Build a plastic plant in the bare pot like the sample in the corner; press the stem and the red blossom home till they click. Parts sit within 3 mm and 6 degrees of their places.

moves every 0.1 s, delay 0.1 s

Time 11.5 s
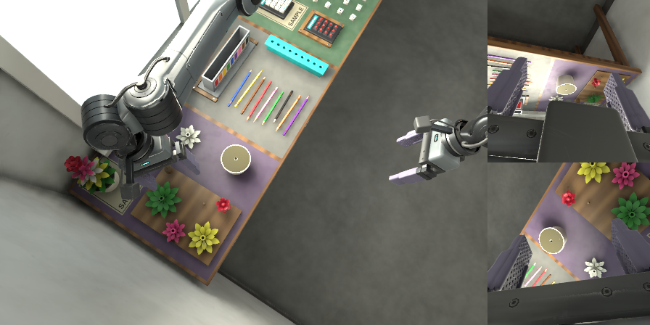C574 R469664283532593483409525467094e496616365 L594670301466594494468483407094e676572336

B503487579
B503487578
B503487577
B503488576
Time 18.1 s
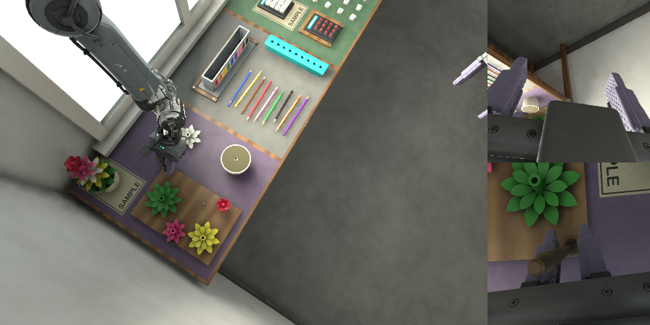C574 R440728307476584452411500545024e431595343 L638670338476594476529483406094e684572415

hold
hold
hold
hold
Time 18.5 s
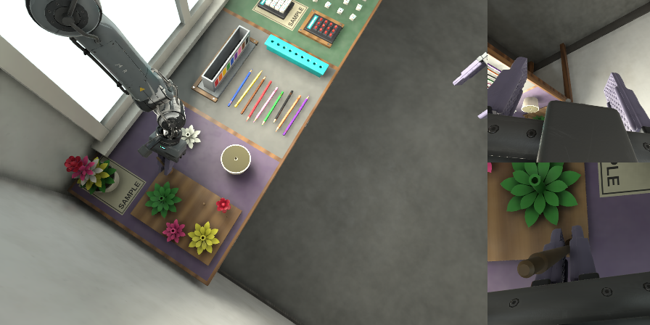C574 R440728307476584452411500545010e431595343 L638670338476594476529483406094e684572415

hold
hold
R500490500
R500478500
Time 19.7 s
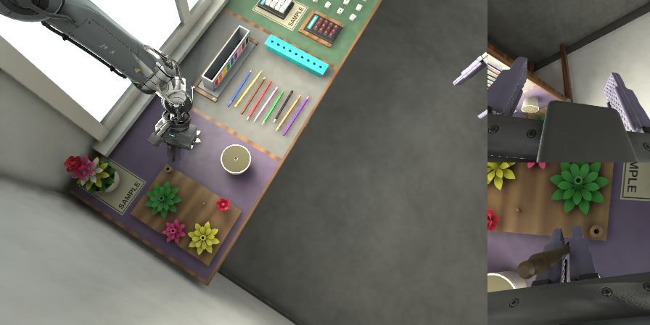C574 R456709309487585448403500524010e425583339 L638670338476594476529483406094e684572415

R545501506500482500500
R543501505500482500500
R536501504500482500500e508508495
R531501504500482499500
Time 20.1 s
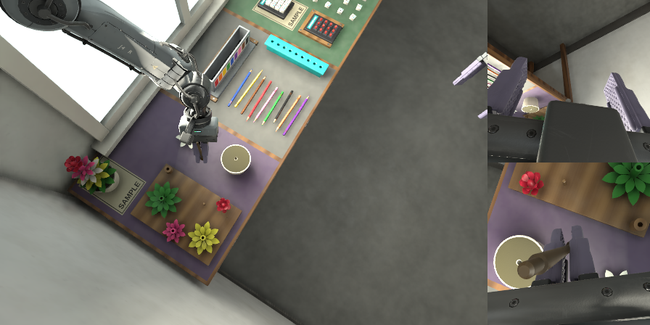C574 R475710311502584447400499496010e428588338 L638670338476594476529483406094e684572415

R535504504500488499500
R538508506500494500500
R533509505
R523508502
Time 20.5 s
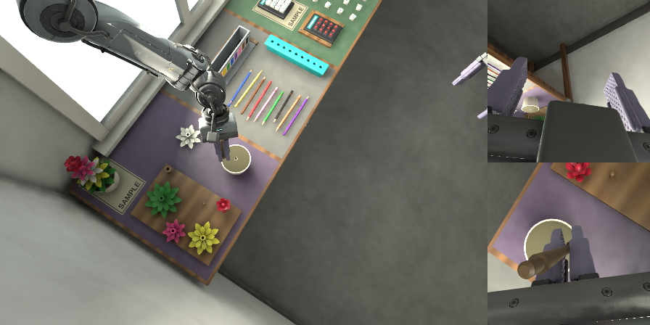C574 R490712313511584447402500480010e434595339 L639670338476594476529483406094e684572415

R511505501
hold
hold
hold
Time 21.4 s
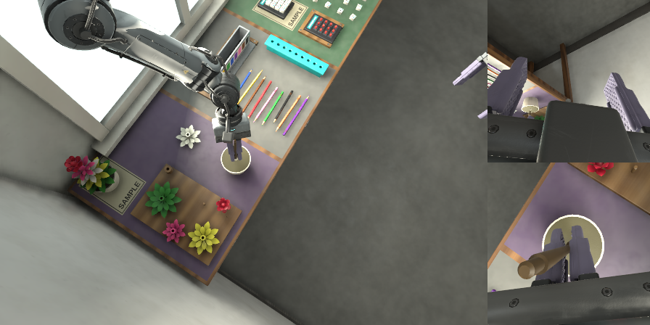C574 R495715313510584447402500481010e436598339 L638670338476594476529483406094e684572415

R501512500
R500513501
R499512501
R500510501
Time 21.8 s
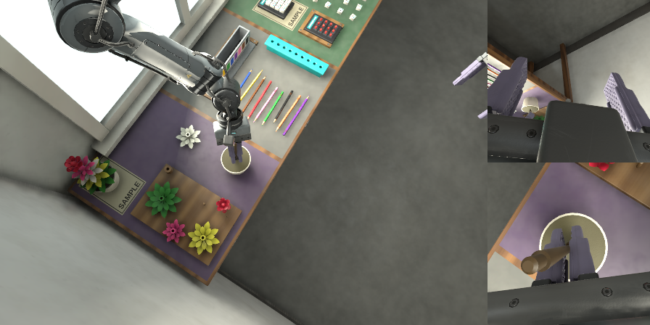C574 R495720313510584447402500481009e439602340 L638670338476594476529483406094e684572415

R500509502
R499511503
R499514503
R499515504
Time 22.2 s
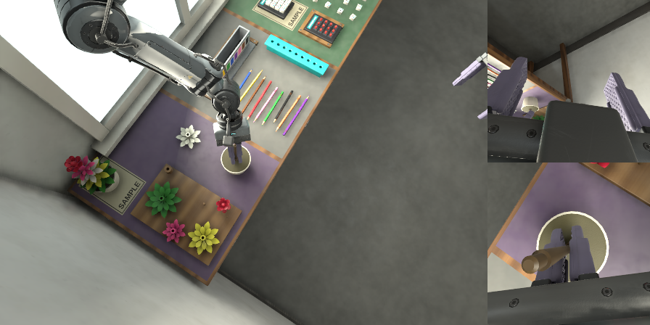C574 R495721313511584446402501481010e439603341 L638670338476594475529483406094e684571415

hold
R499509503
R499504502
R500499501
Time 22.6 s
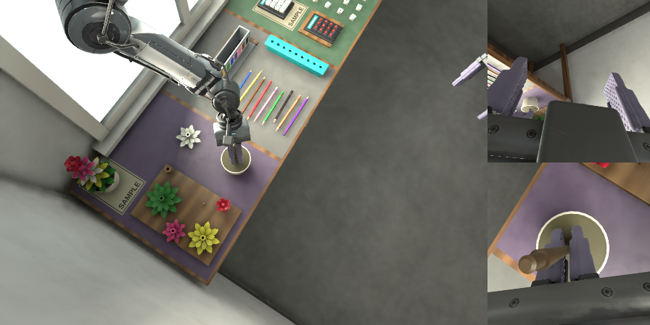C574 R495721313511584446402500481010e439603341 L638671338476594475529483406094e684572415

R500495500
R500494499
hold
R500498499
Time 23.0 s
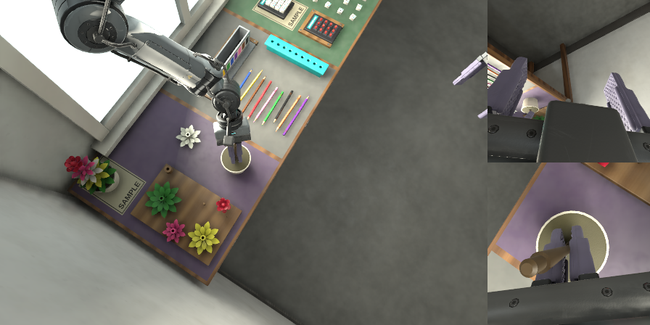C574 R495720313510584447402500481010e438602340 L638670338476594476529483406094e684572415

hold
hold
R500502500
R500505500500500500524
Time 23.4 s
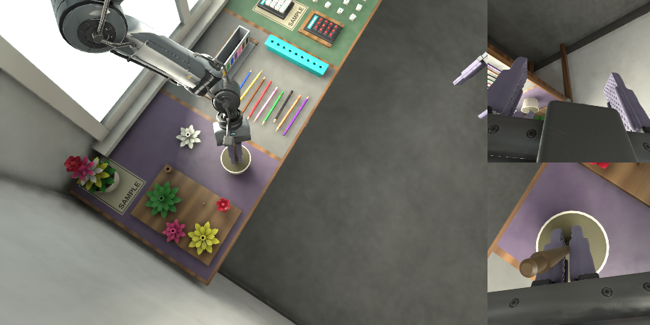C574 R495720313510584447402500481010e439602340 L638670338476594476529483406094e684572415

hold
hold
hold
hold
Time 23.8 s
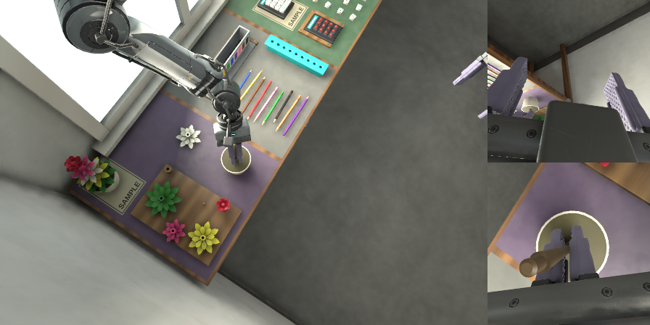C574 R495721313510584447402500481017e439602341 L638670338476594476529483406094e684572415

R500501500
R500501500
hold
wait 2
R500489501500500500504
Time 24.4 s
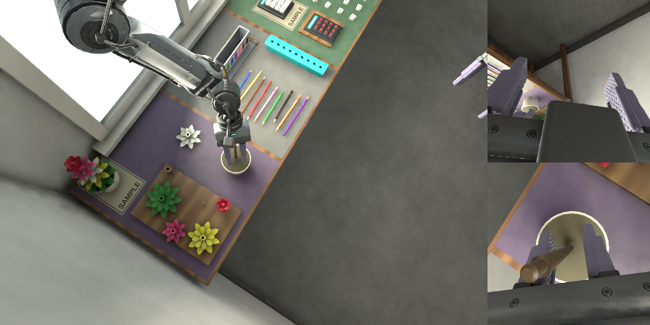C574 R495721313510584447402500481034e439602341 L638670338476594476529483406094e684572415

R500475501
R499461500
R499452500
R500448501
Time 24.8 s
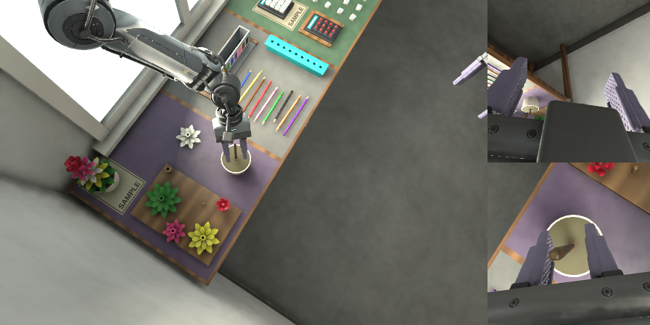C574 R495708313510584447402500481038e432592338 L638670338476594476529483406094e684572415

R499447501500501500500
R491451496500504500500
R480460490499507500500
R467480482499512500500
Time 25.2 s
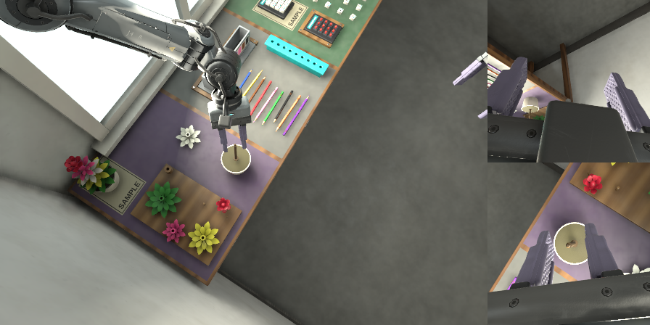C574 R492686313508585447401500485038e424577335 L638670338476594476529483406094e684572415

R457500477499515500500
R453513475499515500500
R454520477500515500500
R457526478500516500500
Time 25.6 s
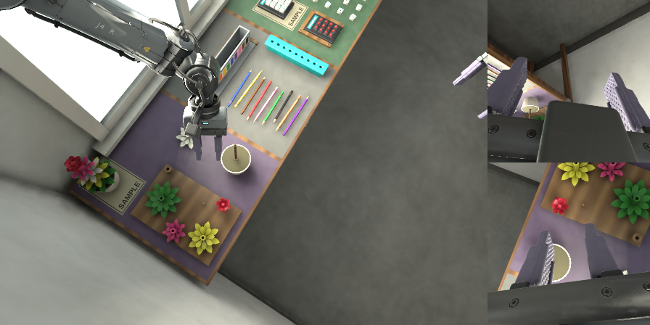C574 R473687303496584446400500506038e422570334 L638670338476594476529483406094e684572415

R458529479500518500500
R460532480500517500500
R461533481500515500500
R464531483500515500500e509519498
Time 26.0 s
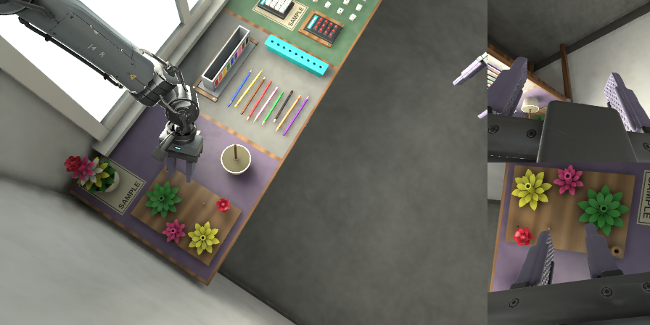C574 R454700293483584448405500531038e424576334 L638670338476594476529483406094e684572415

R467529484499515501500e511520498
R472531485499512501500
R477532489500508500500
R486528493
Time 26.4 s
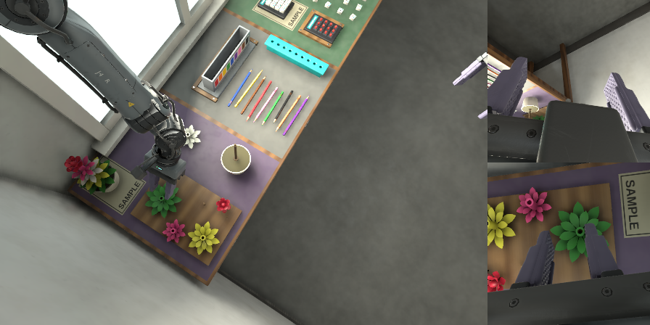C574 R440715286472583452413500550038e429586334 L638670338476594476529483406094e684572415

R494522497
R498513499
R500504500
hold
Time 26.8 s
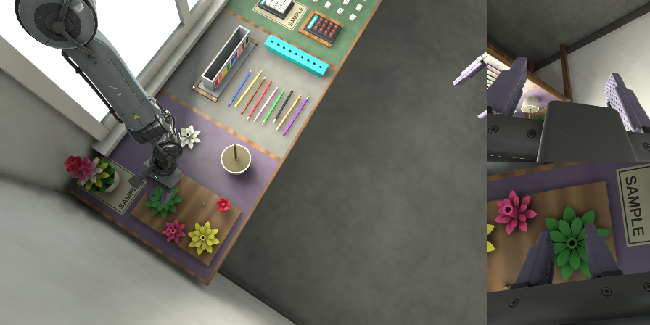C574 R437723285472583452414500551038e433592335 L639670338476594476529483406094e684572415

hold
R500508500500500500487
R500517499
R501519500
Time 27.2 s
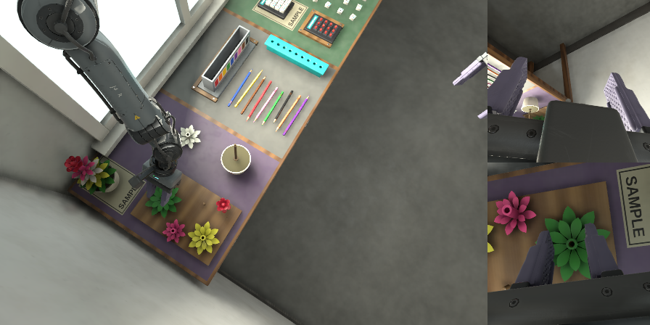C574 R437725285472583452414500551038e435595336 L638670338476594476529483406094e684572415

R500515500
R499508500
hold
R500500500
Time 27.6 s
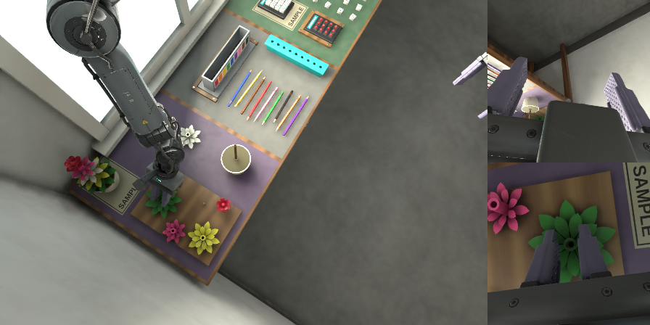C574 R437730285472583452414500551025e438599336 L638670338476594476529483406094e684572415

R500500500500500500487
hold
hold
hold
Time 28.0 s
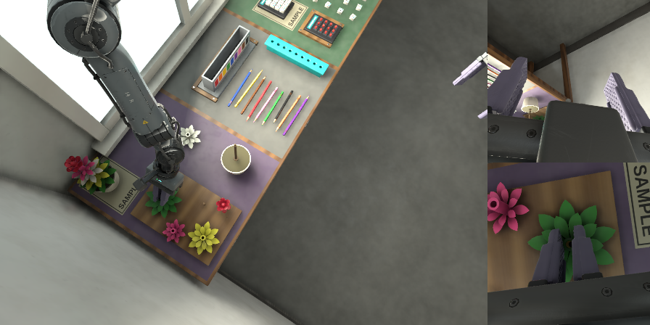C574 R437730285472583452414500551014e438599336 L638670338476594476529483406094e684572415

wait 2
R500489500
R500477500
R500466500
R504459502
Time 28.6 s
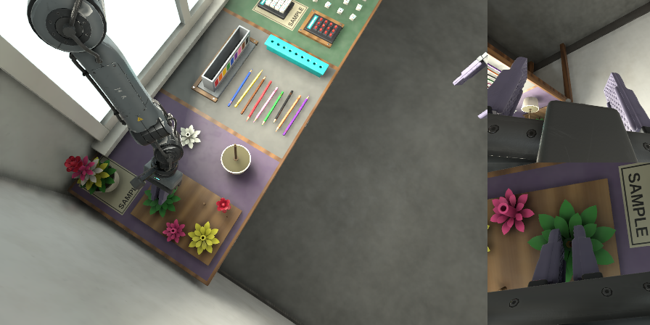C574 R437721285472583452414500551014e432591335 L638670338476594476529483406094e684572415

R514458507500496500500
R523461511500491500500
R530463515500488500500
R534462517500487500500
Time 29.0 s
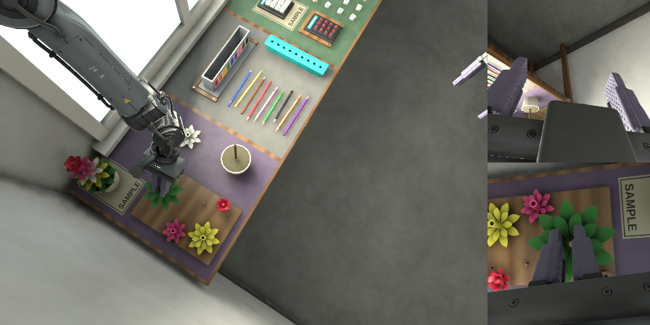C574 R447703289477583449409500541014e424575333 L638670338476594476529483406094e684572415

R535462518500487500500
R535463518500487500500
R537466519500485500500
R540469519500483500500
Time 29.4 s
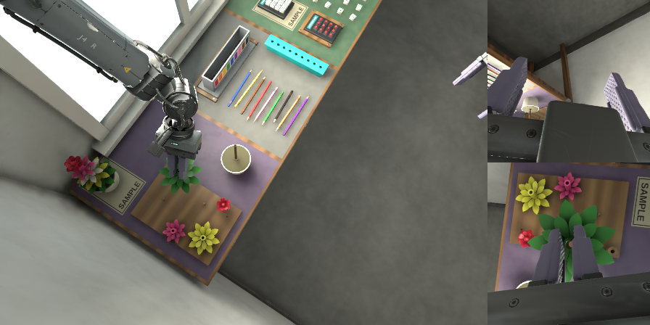C574 R462686298488583446402500521014e421565333 L638670338476594476529483406094e684572415

R545479522500483500500
R548490524500484499500
R550499526500483499500
R547504524499483500500
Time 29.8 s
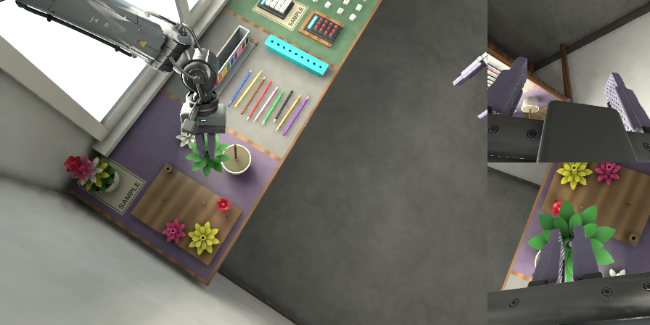C574 R483680308503584445400500495014e422571335 L638670338476594476529483406094e684572415

R536505518499487500500
R525503513500491500500
R512501506500495500500
hold
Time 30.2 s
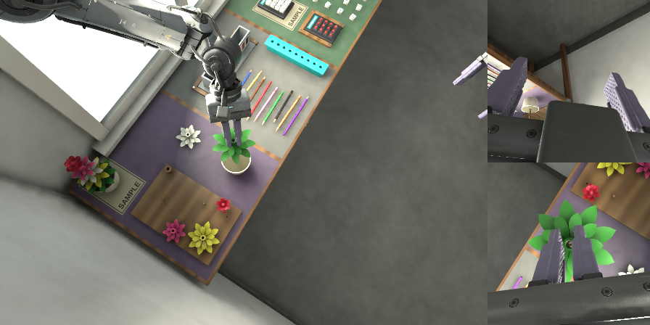C574 R495682314510583446402500481014e424580336 L638670338476594476529483406094e684572415

hold
hold
R500504500
R500507501
R500511501
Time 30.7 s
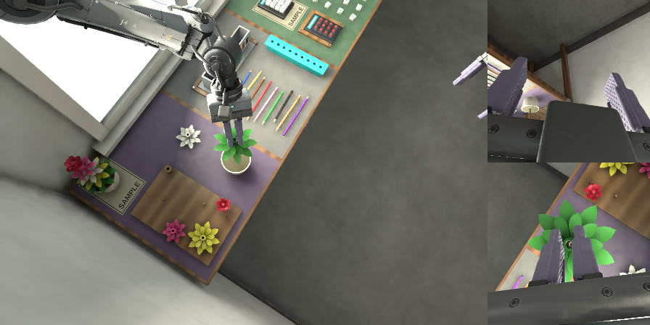C574 R495683314511583446402500481014e425581337 L638670338476594476529483406094e684572415

R499515500
R500521500e507512499
R500527500
R501533499
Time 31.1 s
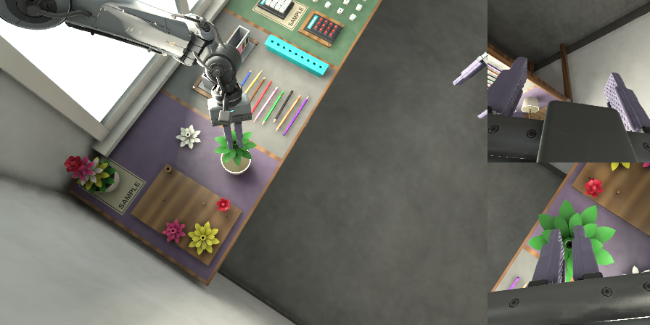C574 R495691314511583445402500481014e428586337 L638670338476594476529483406094e684572415

R500539501
R500542501
R500540500
R500532500
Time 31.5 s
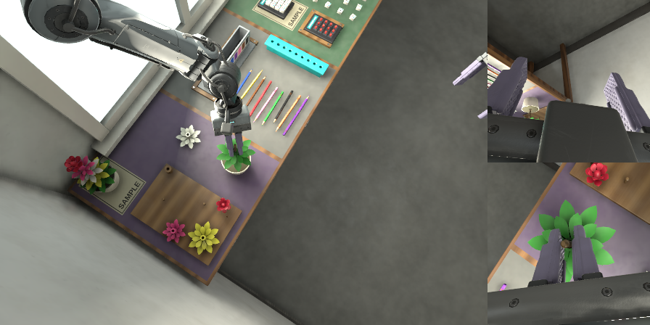C574 R495709314511583445402500481014e434597340 L638670338476594476529483406094e684572415

R499523500500500500522
R499512500
hold
hold
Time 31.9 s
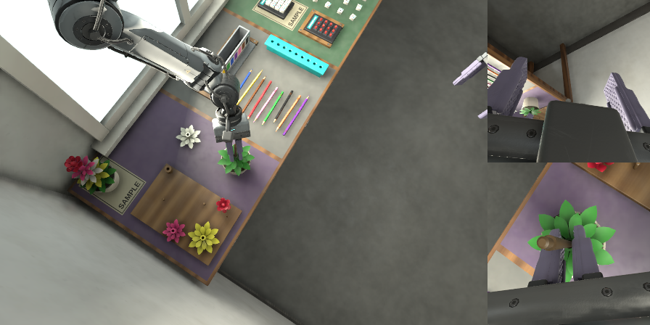C574 R494717314511583445402500481014e437601341 L638670338476594476529483406094e684572415

hold
hold
hold
hold
R500490500
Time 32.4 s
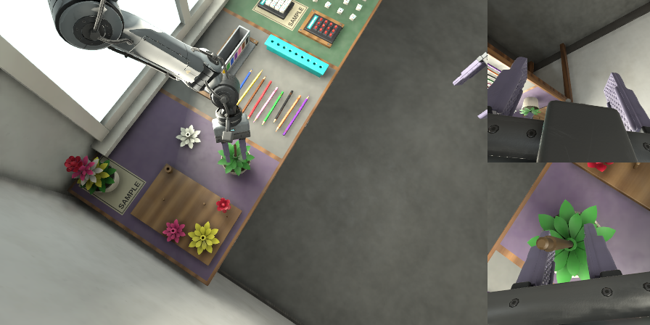C574 R494717314511583445402500481036e437601341 L638670338476594476529483406094e684572415

R500478500
R499465500
R500455500
R500450499
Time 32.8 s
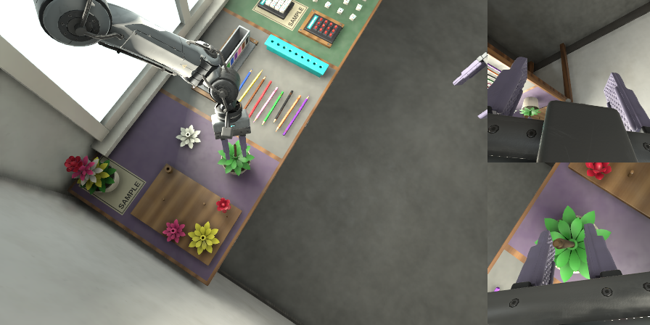C574 R494705314511583445402500481036e431592339 L638670338476594476529483406094e684572415

R499450497500501500500
R495457486500503500500
R490467473500505500500
R485485462500507500500
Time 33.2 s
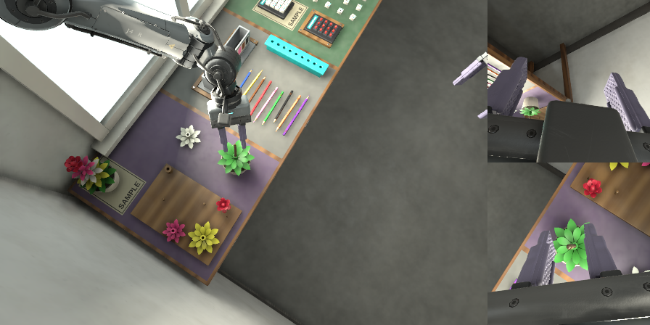C574 R493685310509583445401500484036e424578335 L638670338476594476529483406094e684572415

R482502456499508500500
R481514456499508500500
R481520457500508500500
R482525459500508500500
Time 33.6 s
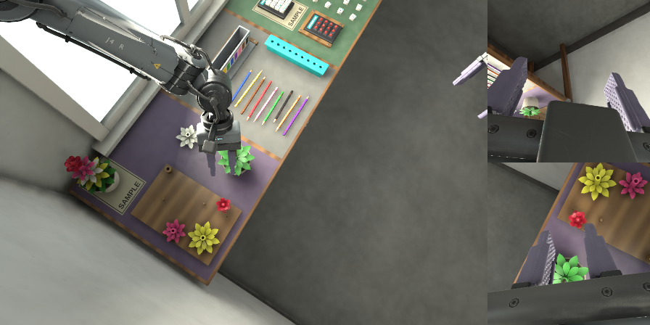C574 R485687291502583444400500496036e425575331 L638670338476594476529483406094e684572415

R484528461500509500500
R485530463500509500500
R484530463500508500500e517522493
R484531465500508500500
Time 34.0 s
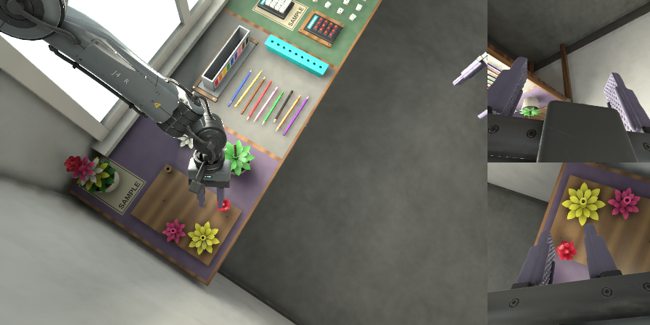C574 R477700274495583444400500509036e431584329 L638670338476594476529483406094e684572415

R485531465500508500500
R487534470500507500500
R490534475499505500500
R494529486
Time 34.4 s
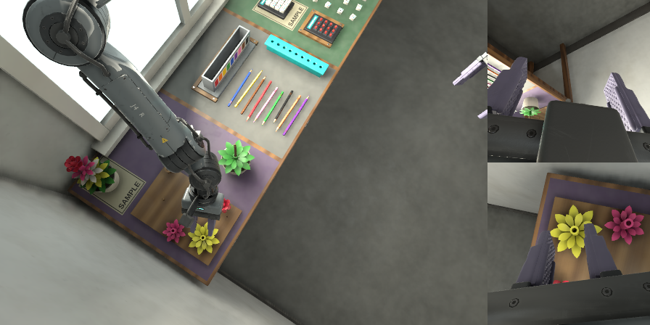C574 R471715259489583445402500520036e443597327 L638670338476594476529483406094e684572415

R498521495
R498511499
R499503500
hold
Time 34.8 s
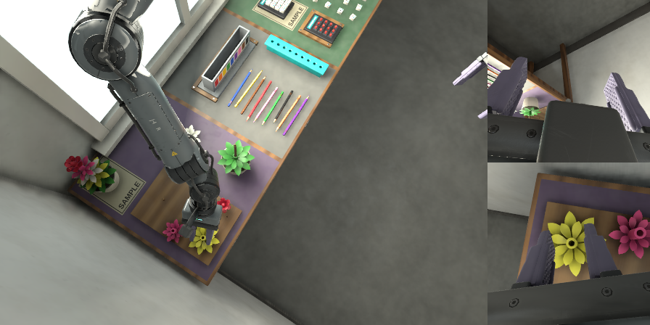C574 R470722256488582444402500521036e448601327 L638670338476594476529483406094e684572415

hold
R501509500500500500489
R501517498
R502518499
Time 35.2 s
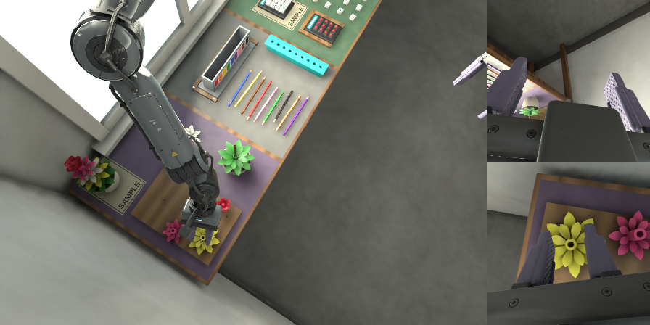C574 R470725256488582444402500521036e451604328 L638670338476594476529483406094e684572415

R500515499
R499509500
hold
hold
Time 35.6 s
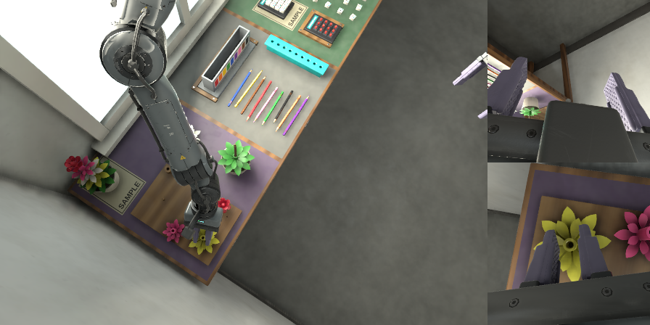C574 R470731256488582444402500521025e456608328 L638670338476594476529483406094e684572415

R500500500500500500486
R500500500
hold
hold
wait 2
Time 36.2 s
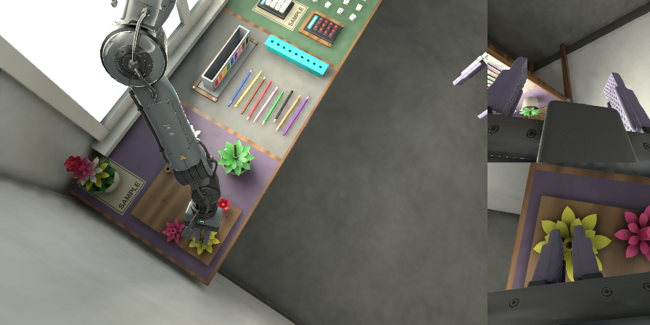C574 R470731256488582444402500521014e456608328 L638670338476594476529483406094e684572415

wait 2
R500489500
R500477500
R499466501
R502459505
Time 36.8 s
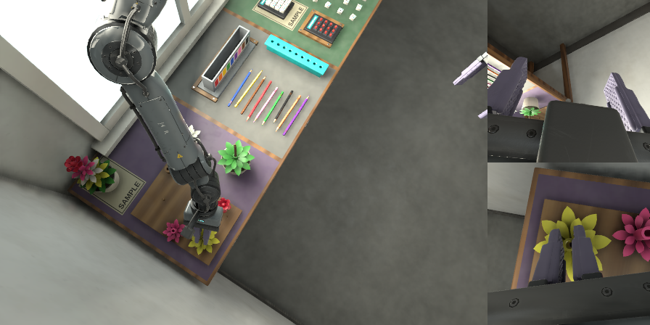C574 R470724256488582444402500521014e447601327 L638670338476594476529483406094e684572415

R506457515501497500500
R511459525501494500500
R514460532500493500500
R515462535500493500500
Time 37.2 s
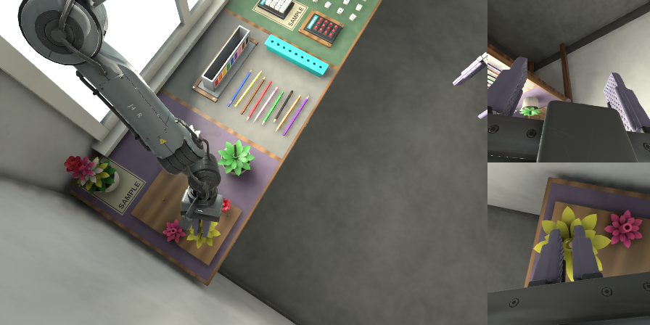C574 R473704264491583444401500515014e433585328 L638670338476594476529483406094e684572415

R514463535500493500500
R514463535500493500500
R516466537500492500500
R518471540500491500500
